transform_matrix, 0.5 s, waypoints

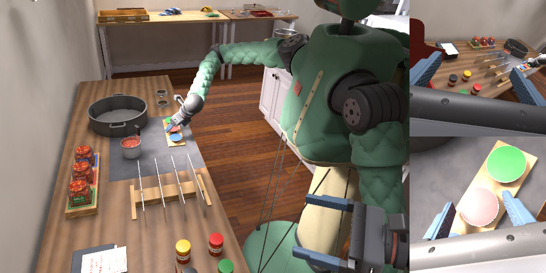R 601 -353 37, 45 -43 -79, -69 -72 0, 76. L 415 546 359, 79 -59 -18, -57 -81 14, 110. Base. Camera 671 856 784, -16 -82 -56, -98 17 2
right matrix: 0.566 -0.693 0.446 0.601 -0.546 -0.721 -0.427 -0.353 0.617 -0.002 -0.787 0.037; gripper: 0.076
left matrix: 0.231 -0.573 0.786 0.415 0.007 -0.807 -0.590 0.546 0.973 0.142 -0.182 0.359; gripper: 0.110
base: 0.000 0.000 0.000

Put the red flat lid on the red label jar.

right matrix: 0.571 -0.693 0.440 0.601 -0.547 -0.721 -0.426 -0.353 0.612 0.003 -0.791 0.038; gripper: 0.056
left matrix: 0.230 -0.573 0.786 0.415 0.007 -0.807 -0.590 0.546 0.973 0.141 -0.181 0.359
